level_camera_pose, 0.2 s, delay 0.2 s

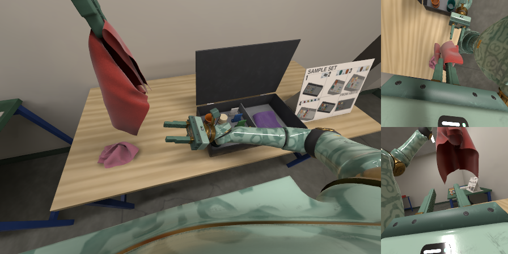R -68 330 214, -91 -37 -20, -22 0 98, 45. L -148 75 255, 13 99 3, 22 0 -98, 9. Base. Head -14 55. Camera 606, 0 82 57, 100 0 0
R483583303409463480478500598045 L463519314513599503522500402009 B500500500 E500500

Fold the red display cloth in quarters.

R480581303410460480478500598045 L463519314513599503522500402005
